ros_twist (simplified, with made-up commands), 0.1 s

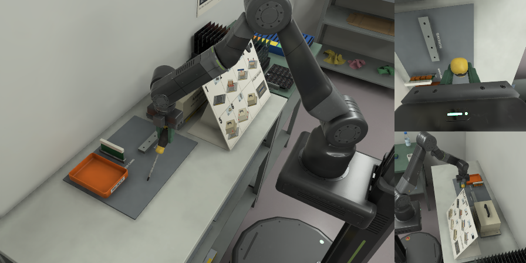R 555 196 122, -1 1 -100, -100 0 1, 32. Base. Camera 74 902 934, 34 -66 -68, -87 -50 5

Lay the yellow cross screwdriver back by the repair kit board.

twist: {linear: {x: 0.005, y: -0.086, z: -0.140}, angular: {x: 0.00, y: 0.00, z: 0.00}}
gripper: {position: 0.027}
cmd_vel: {linear: {x: 0.000, y: 0.000}, angular: {z: 0.00}}
